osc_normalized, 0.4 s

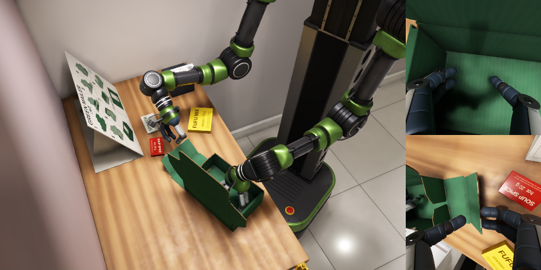R 528 -256 89, 17 34 -93, -7 -93 -35, 23, tips 0 -20 128, 12 20 130, -12 20 130. L 576 37 22, 44 5 -90, -2 -100 -6, 60, tips 0 39 145, 12 -38 147, -12 -38 146. Base. Camera 1060 364 1158, -46 -41 -79, -66 75 -1

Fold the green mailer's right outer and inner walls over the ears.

[0.020, -0.058, -0.117, 0.216, -0.009, 0.003, 0.85, 0.000, 0.044, -0.018, 0.000, -0.038, -0.012, 0.000, -0.037, -0.012, 0.000, 0.000, 0.000, 0.000, 0.000, 0.000, 0.03, 0.000, 0.000, 0.000, 0.000, 0.000, 0.000, 0.000, 0.000, 0.000, 0.000, 0.000, 0.000]
